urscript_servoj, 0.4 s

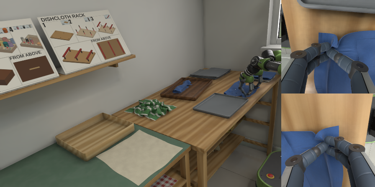R joints -30 -20 108 -23 -54 -142, 365 -96 16, 0 0 -100, -100 0 0, 0, tips 0 -9 144, 12 2 145, -12 1 145. L joints -33 -19 107 -25 -56 -139, 362 81 17, 0 1 -100, 100 -1 0, 0, tips 0 6 145, 12 -4 146, -12 -4 146. Torso joints 714. Base. Camera -188 1542 635, 70 -63 -35, -70 -71 -12
servoj([-0.5297, -0.3462, 1.8785, -0.4097, -0.9508, -2.4767]) # right
rq_move(255) # right
set_thumb([0.000, -0.009, 0.144]) # right
set_index([0.012, 0.002, 0.145]) # right
set_middle([-0.012, 0.001, 0.145]) # right
servoj([-0.5847, -0.3311, 1.8691, -0.4401, -0.9770, -2.4230]) # left
rq_move(255) # left
set_thumb([0.000, 0.006, 0.145]) # left
set_index([0.012, -0.004, 0.146]) # left
set_middle([-0.012, -0.004, 0.146]) # left
set_torso([0.714])
set_base([0.000, 0.000, 0.0000])

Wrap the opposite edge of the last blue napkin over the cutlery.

servoj([-0.5137, -0.3324, 1.9173, -0.3625, -1.0175, -2.5306]) # right
set_thumb([0.000, 0.010, 0.134]) # right
set_index([0.012, -0.013, 0.138]) # right
set_middle([-0.012, -0.012, 0.138]) # right
servoj([-0.5611, -0.3125, 1.9006, -0.3880, -1.0356, -2.4761]) # left
set_thumb([0.000, -0.014, 0.133]) # left
set_index([0.012, 0.011, 0.139]) # left
set_middle([-0.012, 0.010, 0.139]) # left
